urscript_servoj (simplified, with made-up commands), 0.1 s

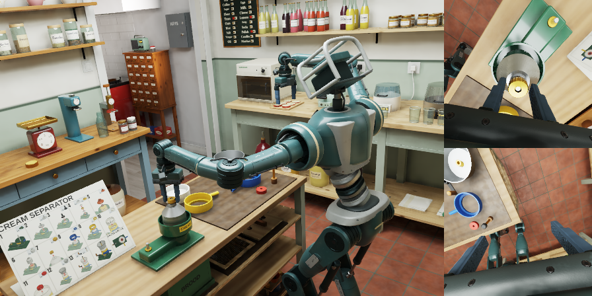R joints 138 33 -119 80 -52 98 -140, 476 -203 397, 0 0 -100, 0 -100 0, 110. L joints 63 91 -55 81 -91 98 -64, 355 608 198, 0 0 -100, 82 58 0, 41. Torso joints 383. Base. Camera -813 1235 870, 74 -57 -35, -63 -77 -10
right: servoj([2.4039, 0.5676, -2.0690, 1.3972, -0.9078, 1.7061, -2.4430])
right: rq_move(0)
left: servoj([1.0979, 1.5875, -0.9530, 1.4182, -1.5838, 1.7132, -1.1240])
left: rq_move(160)
set_torso([0.383])
set_base([0.000, 0.000, 0.0000])

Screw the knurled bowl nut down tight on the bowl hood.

left: servoj([1.0802, 1.5958, -0.9413, 1.4242, -1.5750, 1.6993, -0.6408])
set_base([0.000, 0.000, -0.0001])
